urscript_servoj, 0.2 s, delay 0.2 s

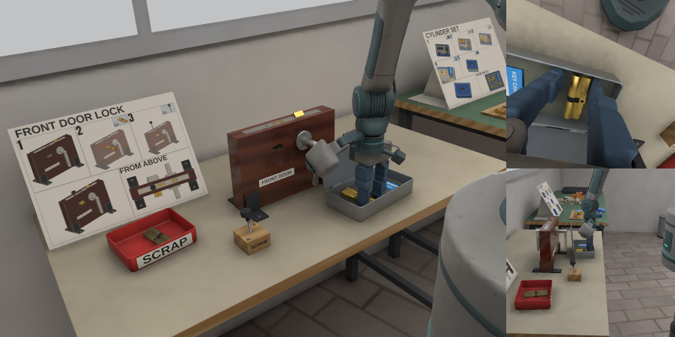R joints 19 62 99 8 20 -33, 539 -160 816, -1 5 -100, -12 99 5, 43. Torso joints 326. Camera -143 516 1379, 79 -43 -44, -51 -86 -7
servoj([0.3276, 1.0838, 1.7278, 0.1355, 0.3552, -0.5733])
rq_move(134)
set_torso([0.326])

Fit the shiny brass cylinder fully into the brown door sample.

servoj([0.3310, 1.0945, 1.7209, 0.1430, 0.3500, -0.5807])
rq_move(146)
